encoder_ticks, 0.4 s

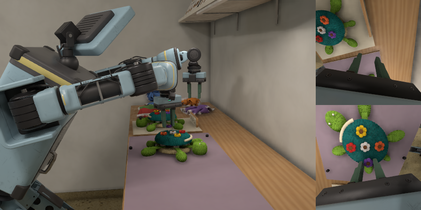R joints 135 -8 -99 68 -75 86 144, 513 106 117, 1 -1 -100, -94 -33 -1, 28. L joints 135 29 -91 41 94 -101 -105, 677 353 191, 0 -1 -100, 89 -46 0, 39. Torso joints 322. Base. Camera 383 -1097 440, 7 98 -19, 100 -8 -3
3589,1962,924,2819,1196,3021,3689,28,3583,2380,1007,2513,3120,900,850,39,322,0,0,2048

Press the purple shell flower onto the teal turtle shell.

3570,1965,911,2826,1183,3003,3691,1,3583,2379,1007,2510,3120,900,849,39,322,0,0,2048
